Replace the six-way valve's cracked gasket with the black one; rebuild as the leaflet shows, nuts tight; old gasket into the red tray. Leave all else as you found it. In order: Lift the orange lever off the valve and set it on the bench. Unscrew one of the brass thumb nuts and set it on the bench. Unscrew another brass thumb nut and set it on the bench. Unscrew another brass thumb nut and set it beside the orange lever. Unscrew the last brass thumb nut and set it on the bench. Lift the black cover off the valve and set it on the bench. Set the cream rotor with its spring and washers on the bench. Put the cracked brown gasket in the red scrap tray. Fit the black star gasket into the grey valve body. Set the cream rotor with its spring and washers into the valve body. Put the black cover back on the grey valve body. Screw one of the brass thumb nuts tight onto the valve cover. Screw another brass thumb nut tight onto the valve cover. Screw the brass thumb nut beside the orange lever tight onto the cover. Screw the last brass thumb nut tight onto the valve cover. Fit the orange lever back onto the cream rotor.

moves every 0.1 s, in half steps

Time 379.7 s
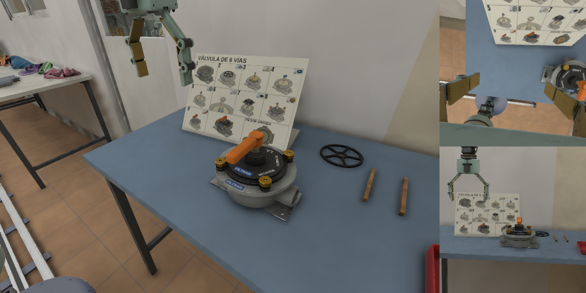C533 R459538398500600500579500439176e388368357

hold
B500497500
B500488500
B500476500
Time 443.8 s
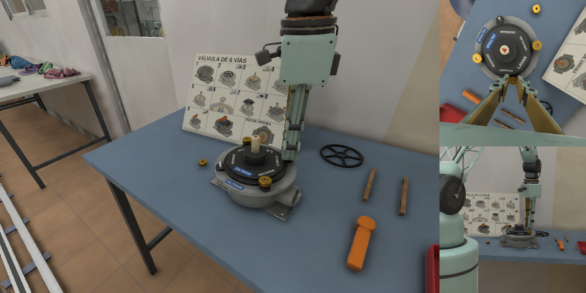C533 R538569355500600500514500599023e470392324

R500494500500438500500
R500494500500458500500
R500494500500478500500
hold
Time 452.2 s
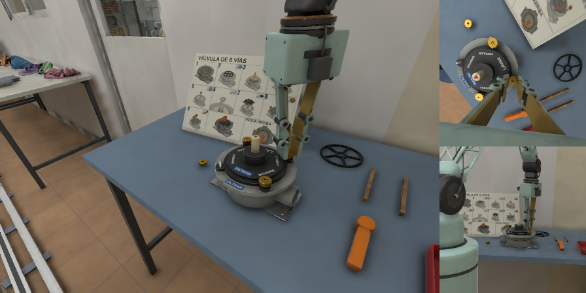C533 R538569355500600500593500536022e470392324

R500496500500422500500
R500496500500422500500
R500496500500420500500
R500496500500420500500
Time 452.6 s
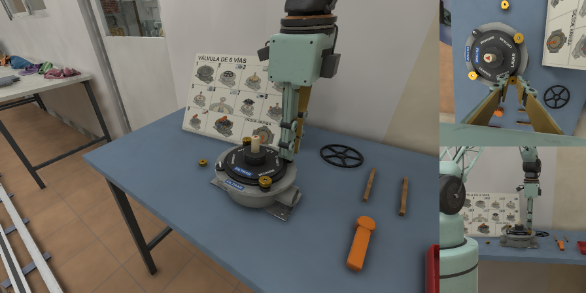C533 R538569355500600500556500583022e470392324

R500496500500420500500
R500496500500422500500
R500496500500424500500
R500496500500438500500
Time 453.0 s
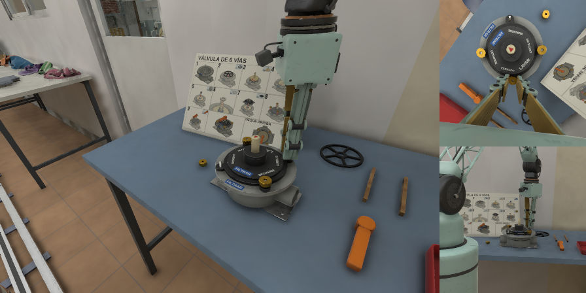C533 R538569355500600500499500600022e470392324

R500496500500458500500
R500496500500478500500
hold
hold
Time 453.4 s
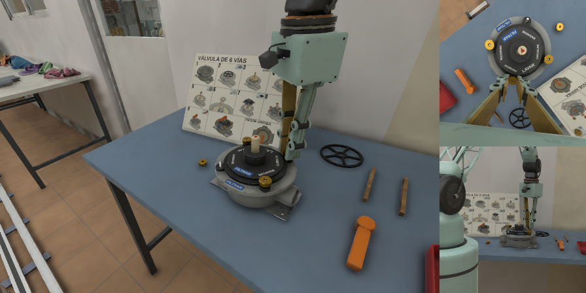C533 R538569355500600500479500598022e470392324

R500496500500502500513
hold
hold
hold
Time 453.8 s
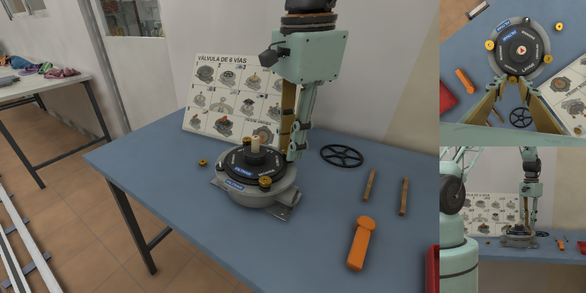C533 R538568355500600500480500598035e470392324

hold
R500500500500512500500
R500500500500528500500
R500500500500550500500
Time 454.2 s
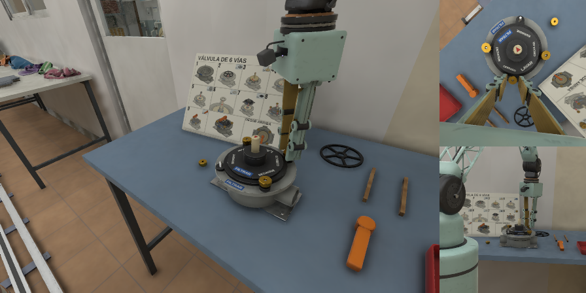C533 R538568355500600500495500600035e470392324

R500500500500570500500
R498500499500578500500
R500500500500578500500
R500502500500578500500
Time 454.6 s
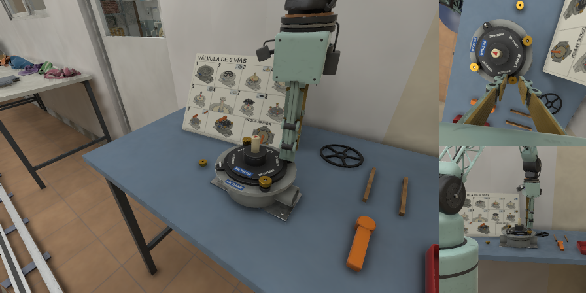C533 R538568355500600500551500586035e470392324

R500502500500580500500
R500500500500580500500
R500500500500578500500
R500500500500578500500
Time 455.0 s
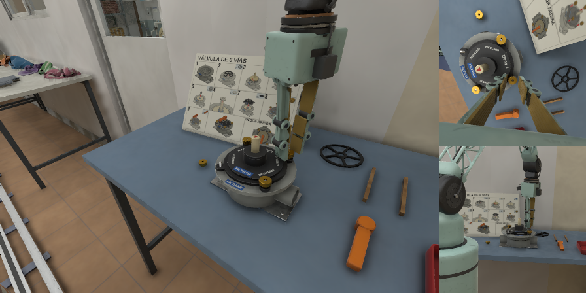C533 R538568355500600500591500541035e470392324

R500500500500580500500
R500500500500580500500
R500500500500578500500
R500500500500578500500
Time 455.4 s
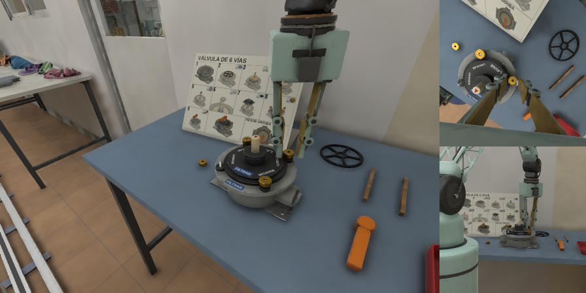C533 R538568355500600500598500482035e470392324

R500500500500578500500
R500500500500580500500
R500502500500580500500
R500500500500578500500
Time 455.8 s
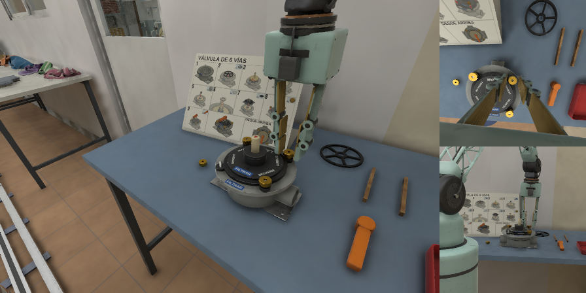C533 R538568355500600500570500429035e470392324

R500500500500578500500
R500500500500580500500
R500502500500580500500
R500502500500578500500
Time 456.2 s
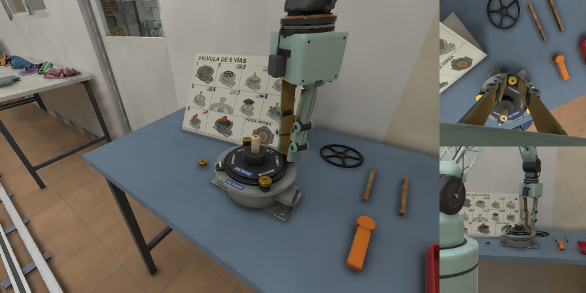C533 R538569355500600500517500401035e470392324

R500500500500578500500
R500500500500578500500
R500500500500580500500
R500500500500580500500
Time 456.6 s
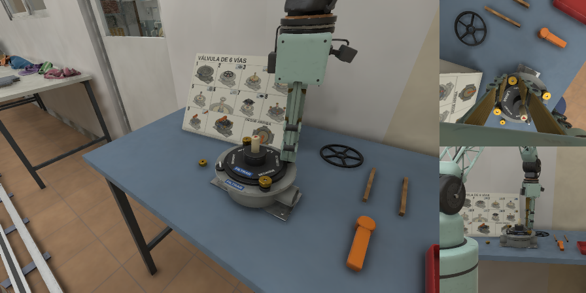C533 R538569355500600500457500410035e470392324

R500500500500578500500
R500500500502578501500
R500500500502578501500
R500500500500578500500
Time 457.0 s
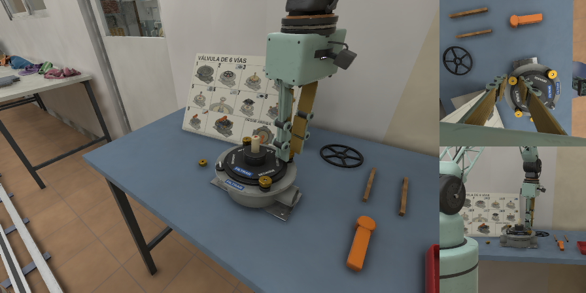C533 R538569355500600500414500450035e470392324

R499500502500580500500
R500500500500580500500
R500500500500578500500
R500502500500578500500
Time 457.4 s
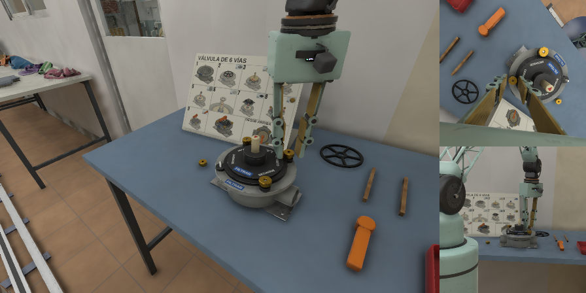C533 R538569355500600500400500508035e470392324

R500502500500580500500
R500500500500570500500
R500500500500552500500
R500500500500530500477
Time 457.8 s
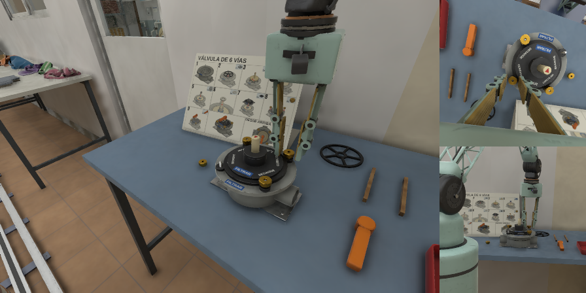C533 R538569355500600500415500552035e470392324

R500500500500512500500
hold
hold
hold
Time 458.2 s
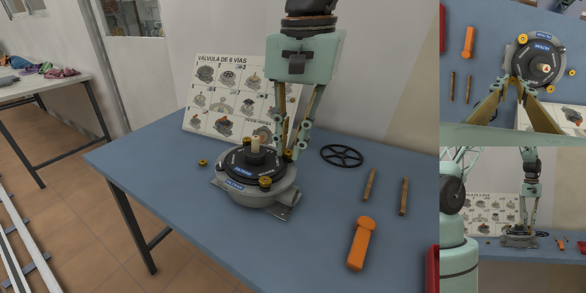C533 R538569355500600500416500555022e470392324

hold
R500500500500494500500
R500500500500480500500
R500500500500462500500
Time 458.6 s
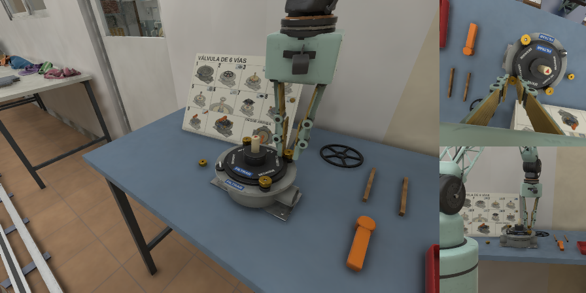C533 R538569355500600500411500545022e470392324

R500500500500440500500
R500498500500426500500
R500498500500422500500
R500498500500420500500
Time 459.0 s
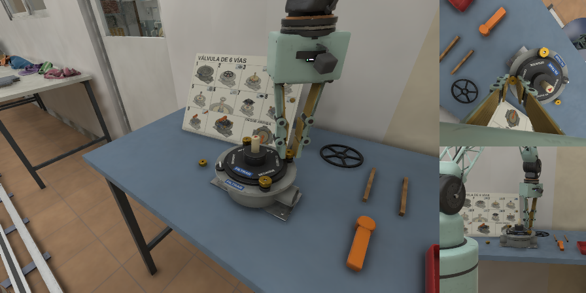C533 R538569355500600500400500491022e470392324

R500498500500420500500
R500498500500420500500
R500498500500422500500
R500498500500422500500
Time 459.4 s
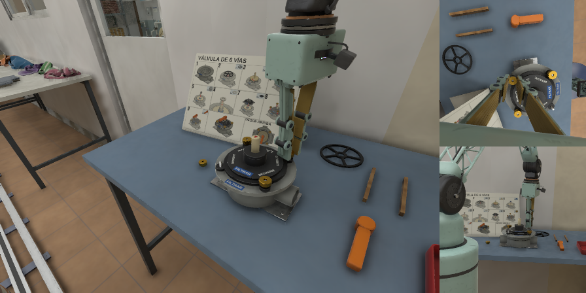C533 R538569355499600500423500436022e470392324

R500498500500420500500
R500498500500420500500
R500498500500422500500
R500498500500422500500
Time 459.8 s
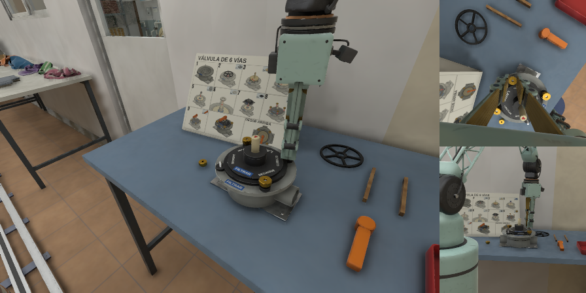C533 R538569355499600500474500403022e470392324

R500498500500420500500
R500498500500420500500
R500496500500422500500
R500496500500422500500
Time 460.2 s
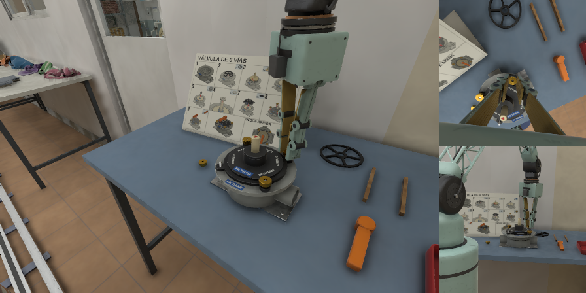C533 R538569355500600500533500406022e470392324

R500496500500420500500
R500496500500420500500
R500496500500422500500
R500496500500422500500
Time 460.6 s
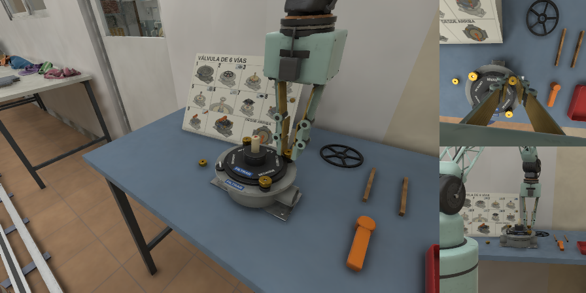C533 R538569355500600500581500442022e470392324

R500496500500420500500
R500496500500420500500
R500496500500422500500
R500496500500422500500
